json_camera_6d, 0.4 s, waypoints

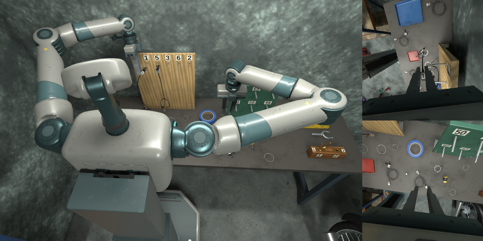R 237 -48 1057, 4 60 80, 100 2 -7, 30. L -231 -267 1146, 12 75 65, 7 -65 75, 14. Base. Camera 1131, -5 -60 -80
{"right": {"position": [0.237, -0.048, 1.057], "rotation": [0.059, -0.798, 0.600, 0.997, 0.020, -0.071], "gripper": 0.030}, "left": {"position": [-0.231, -0.267, 1.146], "rotation": [-0.991, 0.045, 0.129, 0.068, -0.655, 0.753], "gripper": 0.014}, "base": [0.000, 0.000, 0.000]}

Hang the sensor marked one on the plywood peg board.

{"right": {"position": [0.237, -0.048, 1.057], "rotation": [0.059, -0.798, 0.600, 0.997, 0.020, -0.071], "gripper": 0.030}, "left": {"position": [-0.232, -0.273, 1.156], "rotation": [-0.990, 0.038, 0.133, 0.076, -0.654, 0.752], "gripper": 0.000}, "base": [0.000, 0.000, 0.000]}
